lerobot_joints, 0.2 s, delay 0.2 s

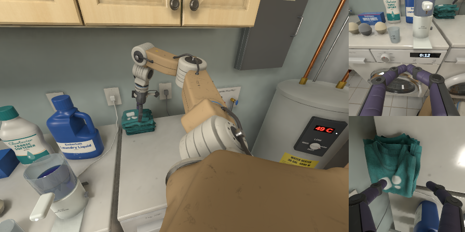R joints 133 73 -121 68 -85 4 -39, 392 -643 131, 28 -9 -96, -49 85 -22, 80, tips 0 -49 146, 0 48 147. L joints 7 26 -28 138 -46 -43 142, 338 31 61, 54 -73 -41, -81 -59 0, 0, tips 0 7 145, 0 -7 146. Torso joints 458. Base. Head -75 32. Camera 47 -89 500, 23 -82 -52, -96 -27 0
{"right_j1.pos": 133.0, "right_j2.pos": 73.2, "right_j3.pos": -121.3, "right_j4.pos": 67.6, "right_j5.pos": -85.1, "right_j6.pos": 3.8, "right_j7.pos": -39.1, "right_grip.pos": 64, "right_thumb_x.pos": 0.0, "right_thumb_y.pos": -49.1, "right_thumb_z.pos": 145.5, "right_index_x.pos": 0.0, "right_index_y.pos": 47.9, "right_index_z.pos": 146.6, "left_j1.pos": 7.2, "left_j2.pos": 26.2, "left_j3.pos": -27.8, "left_j4.pos": 137.7, "left_j5.pos": -46.4, "left_j6.pos": -43.1, "left_j7.pos": 141.8, "left_grip.pos": 0, "left_thumb_x.pos": 0.0, "left_thumb_y.pos": 6.8, "left_thumb_z.pos": 144.9, "left_index_x.pos": 0.0, "left_index_y.pos": -6.7, "left_index_z.pos": 146.0, "t1.pos": 458.0, "forward.pos": 0.0, "left.pos": 0.0, "turn_left.pos": 0.0, "pan.pos": -74.6, "tilt.pos": 31.5}

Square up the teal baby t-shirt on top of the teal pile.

{"right_j1.pos": 134.2, "right_j2.pos": 76.5, "right_j3.pos": -120.3, "right_j4.pos": 66.2, "right_j5.pos": -84.4, "right_j6.pos": 4.6, "right_j7.pos": -40.7, "right_grip.pos": 74, "right_thumb_x.pos": 0.0, "right_thumb_y.pos": -55.1, "right_thumb_z.pos": 146.5, "right_index_x.pos": 0.0, "right_index_y.pos": 54.9, "right_index_z.pos": 146.6, "left_j1.pos": 7.1, "left_j2.pos": 26.2, "left_j3.pos": -27.8, "left_j4.pos": 137.7, "left_j5.pos": -46.4, "left_j6.pos": -43.1, "left_j7.pos": 141.7, "left_grip.pos": 0, "left_thumb_x.pos": 0.0, "left_thumb_y.pos": 4.1, "left_thumb_z.pos": 143.7, "left_index_x.pos": 0.0, "left_index_y.pos": -2.8, "left_index_z.pos": 145.0, "t1.pos": 458.0, "forward.pos": 0.1, "left.pos": 0.0, "turn_left.pos": 0.0, "pan.pos": -74.6, "tilt.pos": 31.5}
